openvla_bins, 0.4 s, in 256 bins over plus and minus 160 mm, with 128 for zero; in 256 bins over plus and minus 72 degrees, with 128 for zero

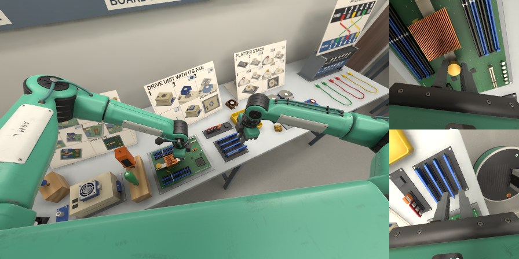R 214 41 688, 0 58 82, 18 80 -57, 18. L -61 130 748, 0 58 81, 15 -80 58, 23. Base. Camera 1583, 0 -59 -81

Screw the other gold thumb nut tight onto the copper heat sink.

128 128 128 128 128 128 41 128 127 128 128 177 197 0 128 128 128
